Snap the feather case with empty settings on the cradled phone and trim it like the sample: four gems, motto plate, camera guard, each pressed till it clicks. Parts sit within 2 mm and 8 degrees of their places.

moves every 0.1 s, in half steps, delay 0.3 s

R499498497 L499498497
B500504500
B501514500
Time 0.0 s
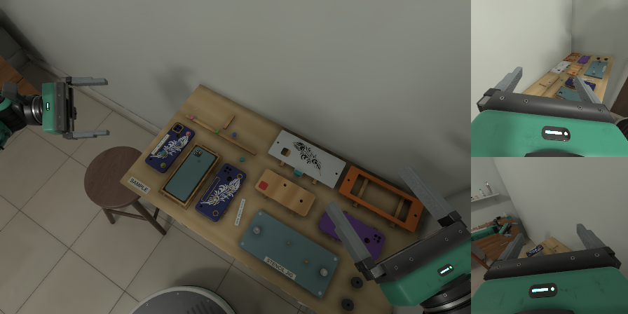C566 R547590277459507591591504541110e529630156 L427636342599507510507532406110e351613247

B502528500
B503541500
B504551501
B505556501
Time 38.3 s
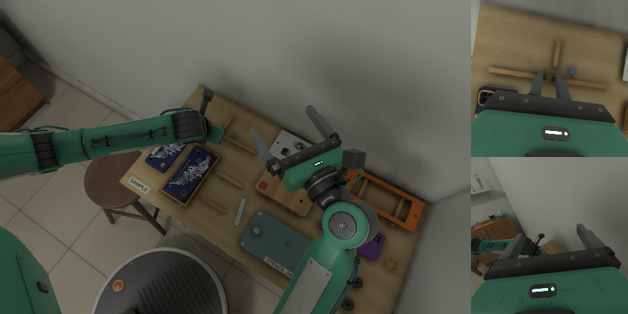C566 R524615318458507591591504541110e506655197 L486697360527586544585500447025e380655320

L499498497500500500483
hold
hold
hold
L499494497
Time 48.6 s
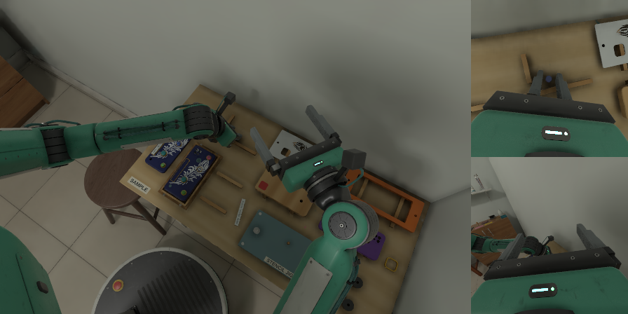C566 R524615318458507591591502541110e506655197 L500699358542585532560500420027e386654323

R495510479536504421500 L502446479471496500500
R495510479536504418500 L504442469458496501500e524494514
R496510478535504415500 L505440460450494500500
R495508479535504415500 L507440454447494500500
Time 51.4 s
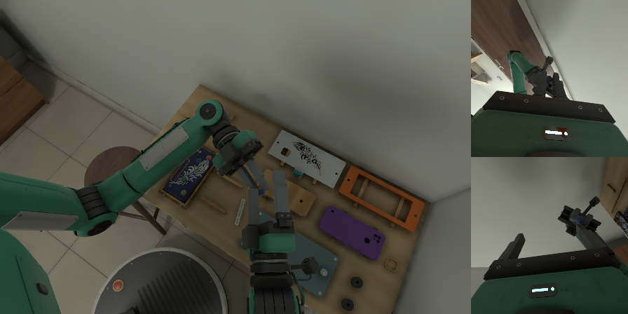C566 R515628291499496600483599504109e515653146 L517646291552501415569441542013e414666286

R522526474490522397500
R527530470485526403500e467508473
R522528478485522439500e466510482
R498506492494510477500e481508497
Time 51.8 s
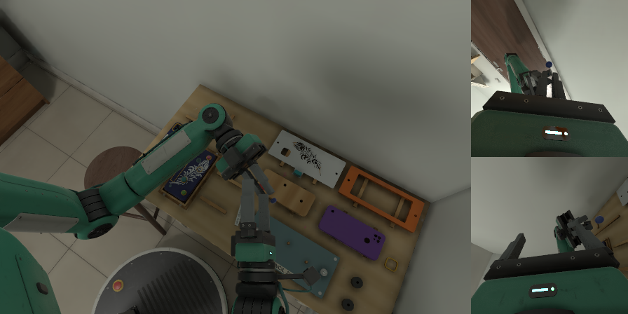C566 R512630288503494600545589504106e513653142 L519646290554501416568440543007e414666285

hold
hold
R498498499500500500500 L498498499500500500500
hold
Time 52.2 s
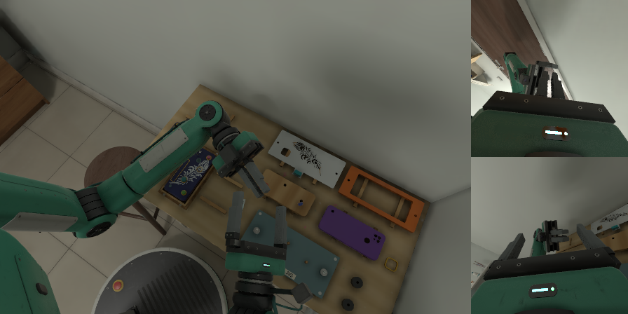C566 R515634284512498599573568493110e508654139 L516645291552500415569440541008e413666286

hold
hold
hold
R504512505493504496460 L488502507498496506540
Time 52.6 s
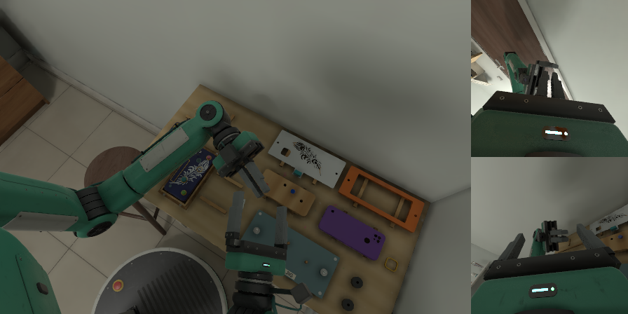C566 R515634284512498599574567492110e508654139 L516645291552500414569440541008e413666286

R509524511486506493460 L474504517495490511540
R513534516478508490460 L462506525493484517540
R517544518473512487460 L455504530491482520540
R520548521470514487460 L452506533490480522540
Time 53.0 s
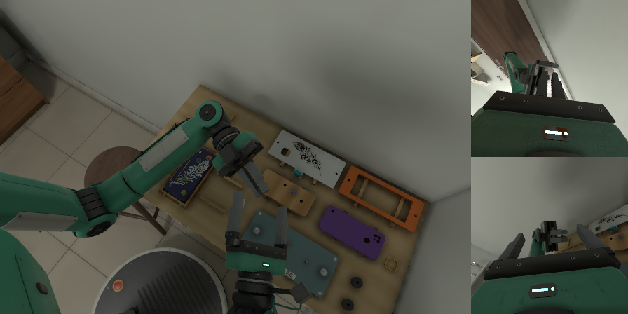C566 R515635284514500599574566490106e509654139 L515645292553501415569442542018e412666286

R522550522469514489500 L450506534490480525539
R522550525466512489500 L450506534490480525500
R522552525466514489500 L450504534490480525500e454500486
R523552523467514492500 L450504534490478525500
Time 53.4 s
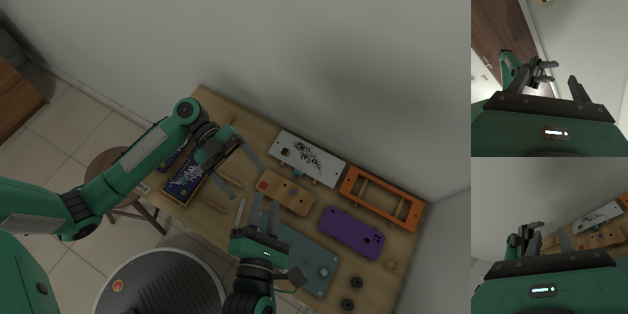C566 R519644288522516596578556473026e513654145 L506646298563504422571455555089e402667284

R522550522467514495500e509504559 L450504531489480524500
R523548520466512497500e507502560 L454506529490482522500
R522550522466512497500e507500565 L459508525492484519500
R523550523465514498500 L469512520495488514500
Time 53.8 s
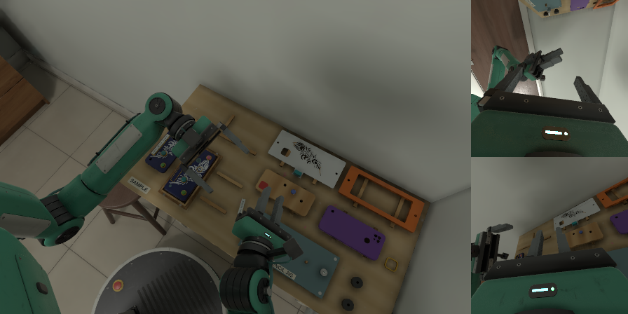C566 R524655294533537587578542453026e517653156 L496648305573512433568473568110e391667281

R523552520467514499500 L482514512
R523552520466514501500 L498512499
R523550520466514504500 L509508490500500500500
R521548519468512505500 L509502490
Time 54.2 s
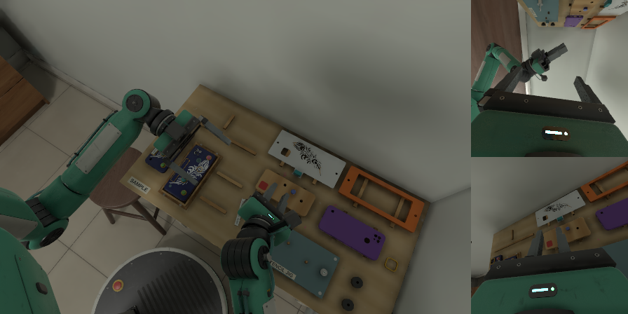C566 R530668299543558569572524435026e518653173 L487650312578520441562486578110e382666280

R519546515471512504500
R515536513478510504500
R510528509482508505500
R508520506486506503500
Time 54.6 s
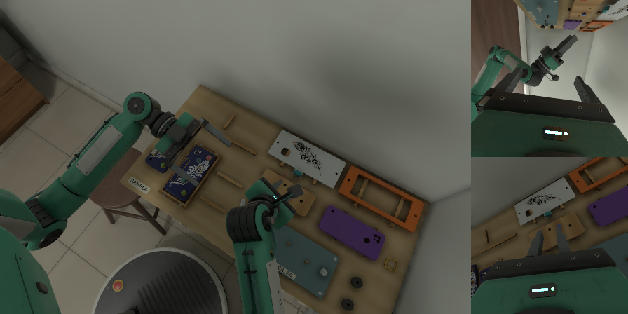C566 R535678303546572551566511426026e519652184 L488652311578520441562487578110e382667279

R506514502492504502500
R503506499496502502500
hold
hold
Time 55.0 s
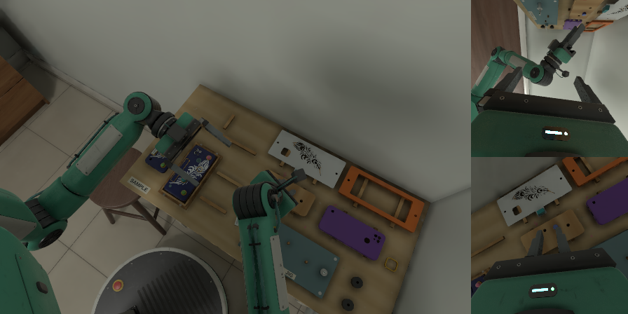C566 R538685306547581536561501421026e518650194 L488652311578520441562487578110e382667279

hold
R498498499
hold
hold
R499498497
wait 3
R499496494
hold
R499498497
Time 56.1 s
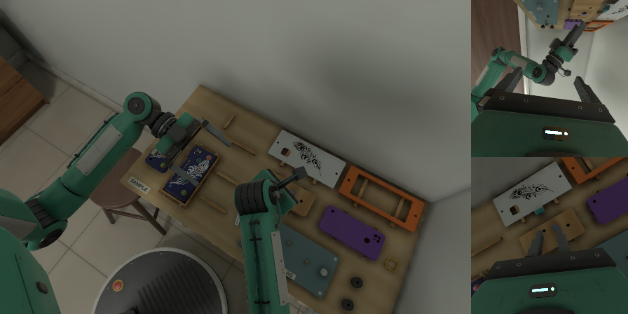C566 R538686306546581535560500420026e518650195 L488652311578520441562487578110e382667279

hold
hold
R514514497
R527528496498500499500
R529532496
